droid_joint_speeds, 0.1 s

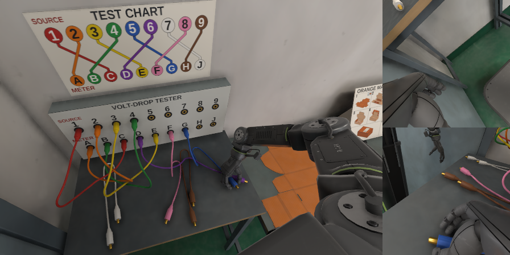R joints 52 55 -97 65 124 -67 -83, 351 -338 876, -48 -8 -87, 8 99 -14, 29, tips 12 18 104, 20 60 105, 6 58 104, -8 34 55, -18 33 50. L joints -52 5 0 114 0 -45 0, 123 222 793, -34 6 -94, -94 4 34, 81, tips 13 10 103, 18 -89 104, 3 -90 105, -11 -90 102, -24 -88 86. Torso joints 904. Base. Head -26 47. Camera 122 -35 1574, 61 -30 -73, -43 -90 0

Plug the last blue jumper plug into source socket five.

[0.01, -0.12, 0.04, -0.21, 0.01, -0.10, -0.05, 0.63, 0.000, 0.000, 0.000, 0.000, 0.000, 0.000, 0.000, 0.000, 0.000, 0.000, 0.000, 0.000, 0.000, 0.000, 0.000, 0.00, 0.00, 0.00, 0.00, 0.00, 0.00, 0.00, 0.00, 0.000, 0.000, 0.000, 0.000, 0.000, 0.000, 0.000, 0.000, 0.000, 0.000, 0.000, 0.000, 0.000, 0.000, 0.000, 0.000, 0.000, 0.000, 0.00, 0.00, 0.00]
